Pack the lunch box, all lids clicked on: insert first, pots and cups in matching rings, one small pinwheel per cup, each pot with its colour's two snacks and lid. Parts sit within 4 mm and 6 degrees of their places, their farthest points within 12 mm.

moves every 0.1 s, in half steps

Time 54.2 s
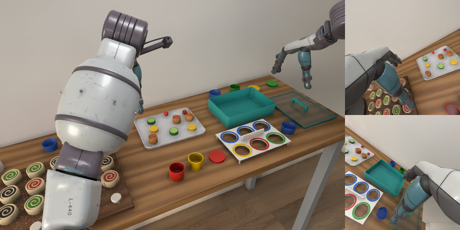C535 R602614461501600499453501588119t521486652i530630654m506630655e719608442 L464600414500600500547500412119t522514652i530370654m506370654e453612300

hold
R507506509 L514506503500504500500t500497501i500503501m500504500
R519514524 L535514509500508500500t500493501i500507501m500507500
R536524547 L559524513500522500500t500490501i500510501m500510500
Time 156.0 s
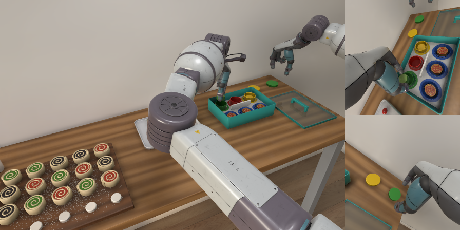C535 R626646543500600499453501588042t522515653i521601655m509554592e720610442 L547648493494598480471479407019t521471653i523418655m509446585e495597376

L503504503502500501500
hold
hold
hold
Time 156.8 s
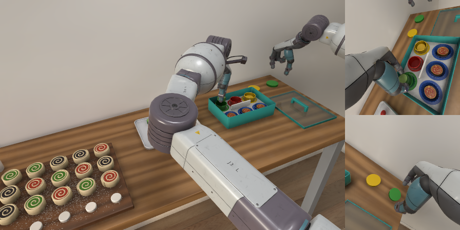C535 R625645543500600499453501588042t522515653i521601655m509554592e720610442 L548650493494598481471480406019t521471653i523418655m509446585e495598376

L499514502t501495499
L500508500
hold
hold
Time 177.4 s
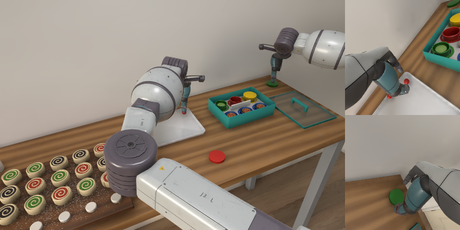C535 R623658550500600500538500592049t521511653i521606655m509554593e701609449 L506656488501600500488500401028t521475653i522408655m508446593e473606353

hold
hold
R500518500t500505500i500496500 L499510502t500496500i501504500
R501534498t500507500i500493500 L497520503t500495500i501506500e500504500
R502538501i500495500 L497530503t500495500i501506500e500504500
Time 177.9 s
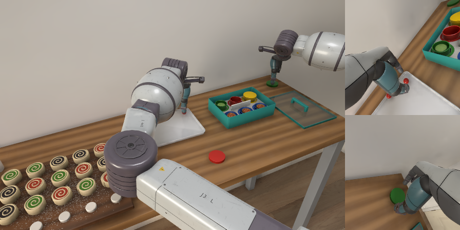C535 R623661550500600499538500592044t521514653i521603655m509554593e701610449 L506658488501600500488500401023t522472653i522411655m508446593e473607353

R499530502t500505500i500495500 L497528501t500496500i500506500e499508502
R500524500t500504500i500495500 L498524499t500496500i500506500
R501520498t500501500i500497500 L498518499t500496500i501506500
R500510500t500503500i500496500m500500497 L500514500t500496500i501506500
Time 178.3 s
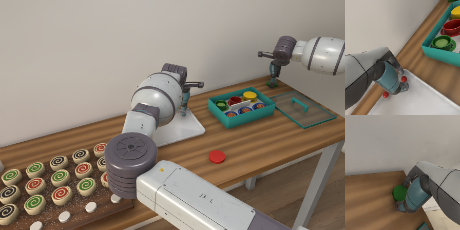C535 R623667550500600500538500592036t521519653i521597654m509554593e702612450 L505663489501600500488500401015t522467653i523418655m508446593e472609353

Rt500499500i500499500m500500501 L502514501t500496500i501506500
Rt500503500i500496500m500500499 Lt499496500i500506500
Rm500500497 L499504502t499495500i500506500
Rt500504500i500495500 Lt500495500i501506500
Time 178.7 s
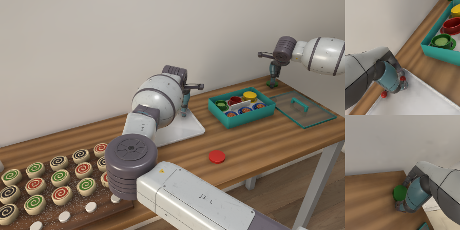C535 R623667550500600500538500592036t521520653i521596655m509554591e702613450 L506664489501600500488500401008t521463654i524424655m508446593e472610353

Ri501495500m500500496 Lt501497499i501503499
Rm500500496 Lt501496499i501505498m500500497
Lt501493498i501507498m500501496
hold
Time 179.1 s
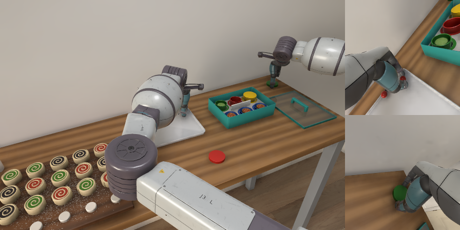C535 R623667550500600500538500592035t521520653i521596655m509554586e702613450 L505664489501600500488500401007t521463653i524425655m508446591e472610353

Rt500503500i500496500 Lm500500496
Rt500502500i500497500m500500501
Rm500500502
Rt500501500m500500503 Lm500499497
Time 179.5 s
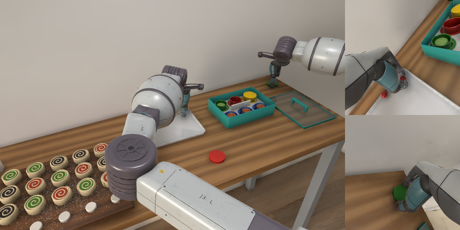C535 R623667550500600500538500592035t521520653i521596655m509554586e702613450 L505664489501600500488500401006t521462653i524426655m508446587e472610353

Ri500498500
Rm500500502
Rm500500502
Rm500500502
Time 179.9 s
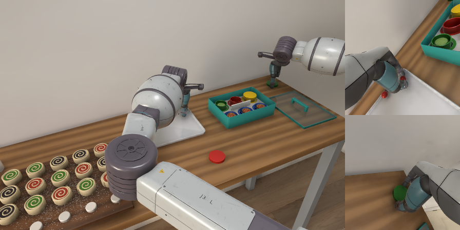C535 R623667550500600500538500592035t521520653i521596655m509554589e702613450 L505664489501600500488500401006t521462653i524426655m508445584e472610353

hold
Rt501500500m500500501
Rm500500501 L500500500
L500496500
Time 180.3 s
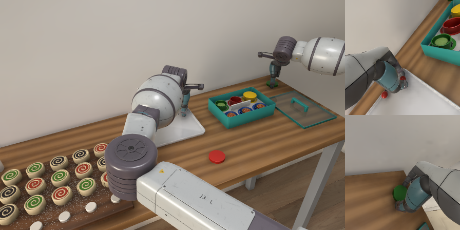C535 R623667550500600500538500592035t521519653i521596655m509554590e702613450 L505664489501600500488500401006t521462653i524426655m508445584e472610353

Rt500501500 L499482502
L499464502
L511440504500498500500t501495499e508466503
L528420506500494500500m500501501e515452512
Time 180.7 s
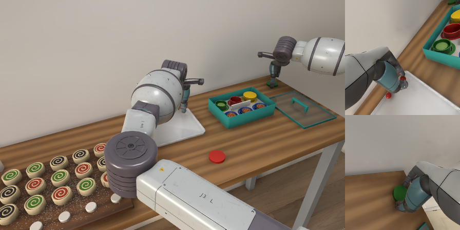C535 R623667550500600500538500592036t521519653i521596655m509554591e702613450 L506657489501600500488500401006t521462653i524426655m508445584e473606353

L559420513499486502500e528442523
L593442519499476502500e540442536
L619468525500470500500e550450548
L627488525500468500500e558460556
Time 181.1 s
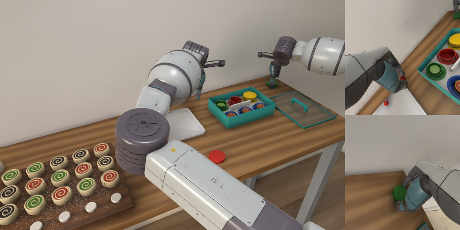C535 R623667550500600500538500592036t521519653i521596655m509554591e702613450 L520644492500600500501500400006t522462653i524426655m508446585e480595360

L629498526500468500500e567464561
L628500528499468502500e578464565
L626504527499470502500e588466568
L623512524500470500500t501494499e589474565
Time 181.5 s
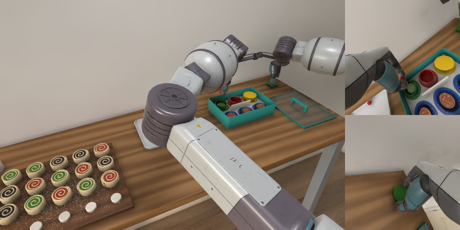C535 R623667550500600500538500592036t521519653i521596655m509554591e702613450 L550644498500600500527500404006t522462653i524426655m508446585e497588374

L601522520502476501500
L571534515502484501500
L537538509m500500499
L514534503
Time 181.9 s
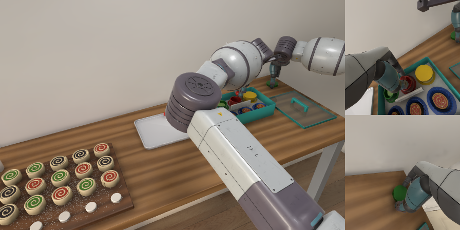C535 R623667550500600500538500592036t521519653i521595655m509554591e702613450 L567650501500600500539500408006t522462654i524426655m508446585e508588382

L502520501
L500510500
hold
hold
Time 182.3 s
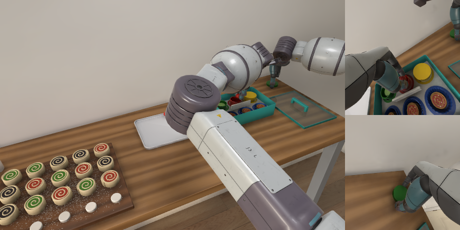C535 R623667550500600500538500592036t521519653i521596655m509554591e702613450 L567652501500600500539500408006t522462654i524426655m509446584e508589383

R500502500 L499502504t501495499i500505499m500500501
R500496500 L499504504t500498500i500502500
R500482500 L499504504t500501500i501500500m500500499
R500462500 L499502502i501500500m500500499
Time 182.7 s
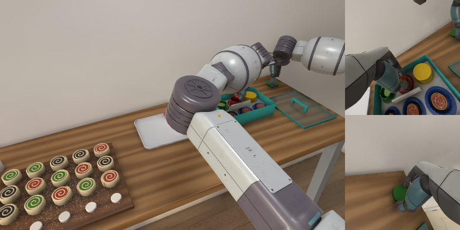C535 R623666550500600500538500592036t521519653i521596655m509554591e702612450 L567653501500600500539500408007t522463654i524426656m509446585e508590383

R498444499 L500502500t500501500i500499500
R495434496 L501500498
R487434489 L498488499t500502500i499498500e503490499
R475440480m500500501 L492474499t500505500i499493499m500500502e500480494
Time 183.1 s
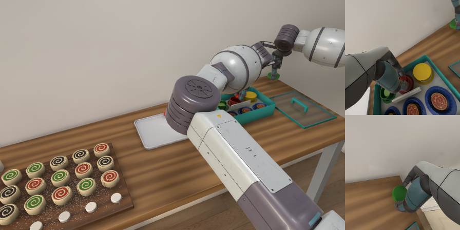C535 R622653549500600500538500592036t521519653i521596655m509554591e701608449 L567652501500600500539500408009t521464654i524424656m509446584e508589383

R462452471 L466462494500508500500t500507500i498490499m500500503
R453464466 L438462488500520500500t500508499i498489499m500499505
R444478460 L413472483500536500500t500505499m500498504
R441484459500502500500e473482505 L402484483498550499500t500501500i500497500m500500503e419524442
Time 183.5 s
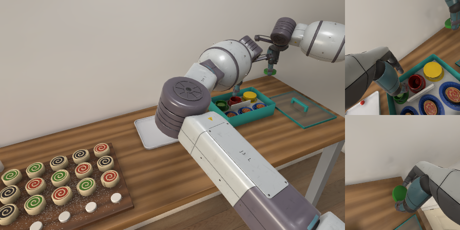C535 R613644542500600500538500592036t521519653i521596655m509554592e697604450 L556645499499600500525501403023t521472653i522413655m509445589e499588376

R442492460 L398494482499556497500t500499500m500500503e419540442
R443498458 L402498483501558498500e428550448
R445502458 L400502482501558498500m500500502e439556456
R443500458 L400502482501558498500m500500502e452558468
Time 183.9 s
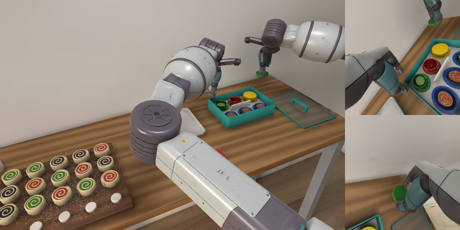C535 R601643533500600500539500592036t521519653i521596655m509554592e691601451 L535644495500600500483500401023t521472653i523412655m509445591e484597365

R443500458 L400504482499558497500e467558479
R443500458 L400502482498558499500e481554489
R442496460 L401496485500558500500e495542502
R446500457 L401502481498556499500e507534515
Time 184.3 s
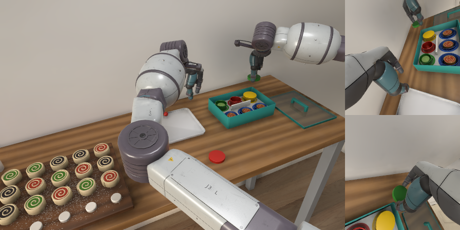C535 R590643525500600500539500592036t521519653i521596655m509554592e684600452 L517644492500600501449500414023t521472653i523412655m509445593e479608362

R446504457 L402510481498558499500e521528529
R444500460 L404512484498558499500e537514545
R442500460 L409524486497554501500
R447504459 L418540485497548503500
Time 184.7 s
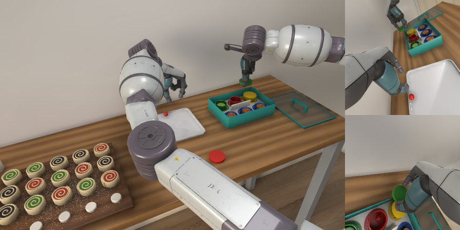C535 R577643515500600500539500592036t521519653i521596655m509554592e676599453 L493646488501600501416502446023t521472653i523412655m509445593e485613369

R445500458 L444546490497534501500
R445500458498502499500 L472546494497518501500
R443500458 L491532497
R441500457 L499514497499502504500
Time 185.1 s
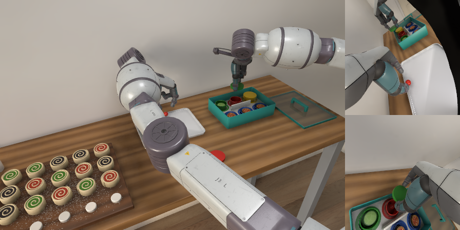C535 R566644507500600500540500592036t521519653i521596655m509554592e666599454 L486655486502600501408502461023t521472653i523412655m509445593e492616376

R444502456 L500500500
R444504456e453478494
R445512458e450468490
R446516461e454480492
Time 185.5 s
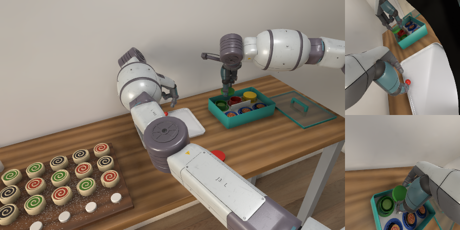C535 R554644498501600500540500592036t521519653i521596655m509554592e656595452 L486655486500600500408500462023t521472653i523412655m509445593e492616376

R460530470
R475538482
R490542492
R498532499
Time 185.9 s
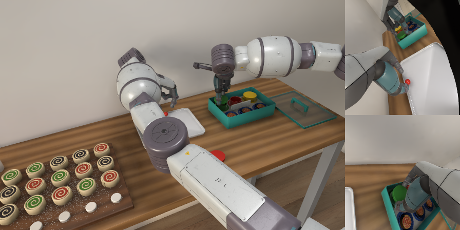C535 R547652492501600500540500592036t521519653i521596655m509554592e650597452 L485655486500600500408500461023t521472653i523412655m509445593e492616376

R502518501
hold
hold
hold
hold
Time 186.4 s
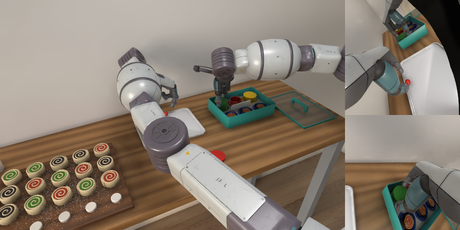C535 R547654492501600500540500592036t521519653i521596655m509554592e650598453 L485655486500600500408500461023t521472653i523412655m509445593e492616376

hold
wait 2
R501500498 L498516499t500497500i500504500
L496532499t500495500i500506500
R500506500 L496538499t500495500
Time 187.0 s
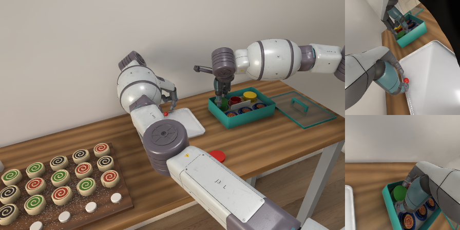C535 R547654492500600500540500592036t521519653i521596655m509554592e651598453 L485660486500600500408500461017t521468653i523416655m509445593e492618376

R500510500 L498530499t500496500i501506500
L502524501t500496500i501506500
L502518501t500496500i501506500
L502510501t500496500i501506500
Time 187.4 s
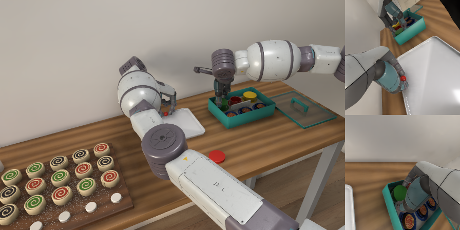C535 R547655492501600500540500592036t521519653i521596655m509554592e651599453 L485664486500600500408500461009t522464653i524423655m509445593e491621376

Lt500496500i501506500
Lt500499500i500502500
Lt500496499i500504499m500501498
Lm500501496
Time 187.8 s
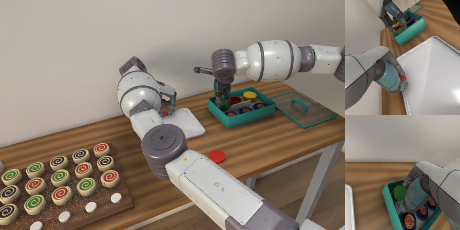C535 R547655492501600500540500592036t521519653i521596655m509554592e651599453 L485664486500600500408501461007t522463653i524425655m509446592e491621375

Lt500494499i501506499
Lm500500496
Lm500500496
Rt500501500i500499500 Li501505498
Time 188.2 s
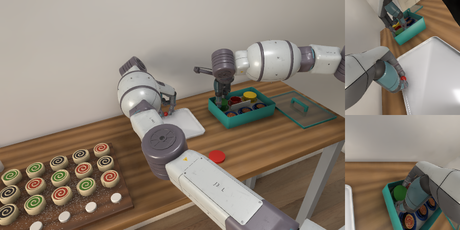C535 R547655492501600500540500592036t521519653i521596655m509554592e651599453 L485664486500600500408501461006t521462654i524426656m509446587e491621375

R499502502 Lm500500497
Rt500499500i500501500
R500504500
Rt500498500i500501500
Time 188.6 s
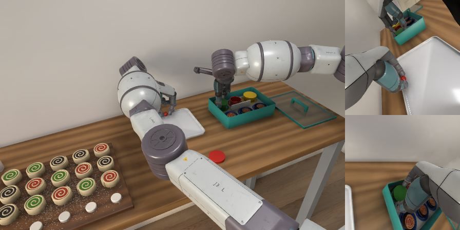C535 R547656492501600500540500592037t521519653i521597655m509554592e651599453 L485664486500600500408501461006t521462654i524426655m509446584e491621375

R500504500i500501500
Rt500496500i500503500
R498494499t500496500
R498482499t501495500
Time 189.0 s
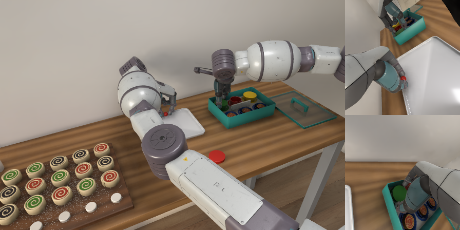C535 R547656492501600500540500592039t521517653i521599655m509554592e651599453 L485664486500600500408500461006t521462654i524426655m509446584e491621375

R498474499
R498472499t501496500
R500482500
Rt500501500i500501500 Lt502494499i500504499
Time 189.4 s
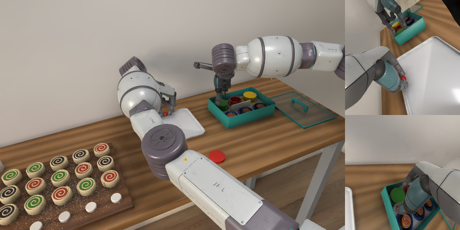C535 R547651492501600500540500592044t522513653i521600655m509554592e651597452 L485664486500600500408500461006t521462654i524426655m509446584e491621375

Rt500503500m500500501 L500502500t502495499
hold
Ri500498500
Rt500504500i500494500
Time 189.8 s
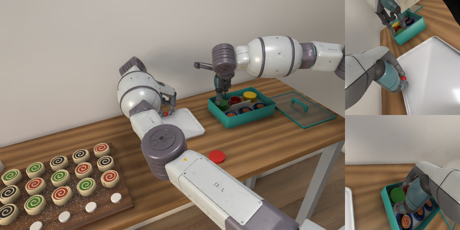C535 R547651492501600500540500592042t522515653i521600655m509554593e651597452 L485664486500600500408500461006t522462654i524426655m509446584e491621375

R500502500t500507500i501491500 Lt500494498
R500504500t500510500i501490500
R499504502t500511500i501489500
R499504502t500510500i501489500
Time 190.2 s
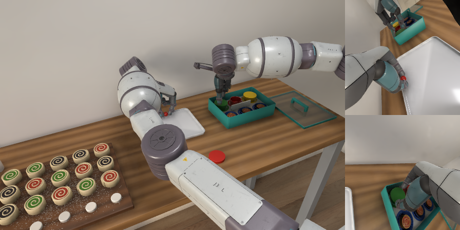C535 R547651492501600500540500592024t522526653i522587655m509554593e651597452 L485664486500600500408500461006t522462653i524426655m509446584e491621375

R500504500t500510500i501492500
R500504500t500510500i501494500
Rt500500499i500497499
R500504500t500502499i501493499m500500497
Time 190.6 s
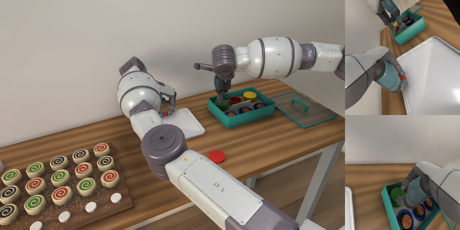C535 R547652492500600500540500592012t522534653i523579655m509554593e651597452 L485664486500600500408500461006t522462653i524426655m509446584e491621375

R500506500t500501500i500498500m500500501
R500512500t500503500m500500501
R500518500t500503500
R500522500t500501500i500498500
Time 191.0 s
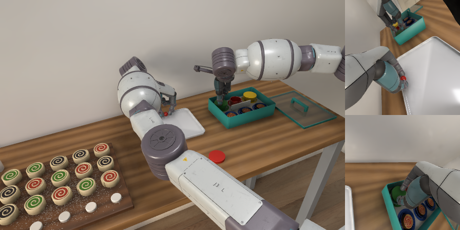C535 R547654492500600500540500592009t522536653i523577655m509554593e651598453 L485664486500600500408500461006t522462653i524426655m509446584e491621375

R499520502t500503499i501496499m500500497
R499526502m500499496
R499530502
R498530499m500500496
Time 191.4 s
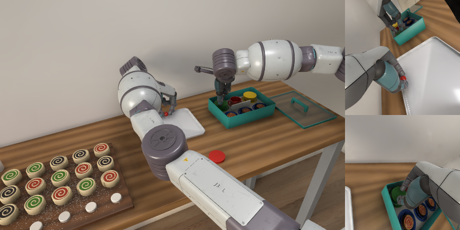C535 R548655492500600501540499592007t522538652i524575654m509553589e651599453 L486664486500600500408500461006t522462653i524426655m509446584e491621375

Rm500500496
hold
Rm500501497
R497526501
R497506501t500499500i500501500m500500501
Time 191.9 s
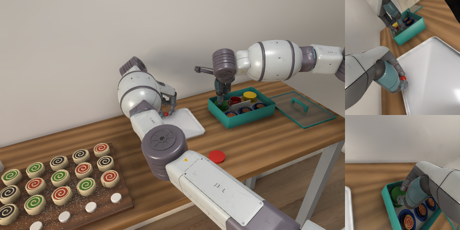C535 R548655492500600501540499592007t522538652i524576654m509555584e651599453 L485664486500600500408500461006t522462653i524426655m509446584e491621375

R502484501t500494501i499508501m500499504 L497500503
R530456505498496499500t499490501i498512501m500499505 L497482503
R567438508500492500500i498511500m500499505 L502458501e505470504
R602450512499486502500t500495500m500500503 L519424501500496500500
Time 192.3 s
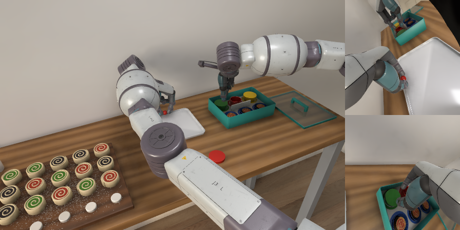C535 R553648493501600500537499593020t521530653i522586655m509553589e658595453 L484661486501600500408501461006t522462653i524426655m509446584e491618376

R619474514499480502500m500500503 L537408505500490500500
R618492516498478499500m500501502 L564426513500476500500
R607500516498478499500e625506484 L586454517500464500500e456484456
R605502515498478499500e623508477 L603474516500456500500e457486454
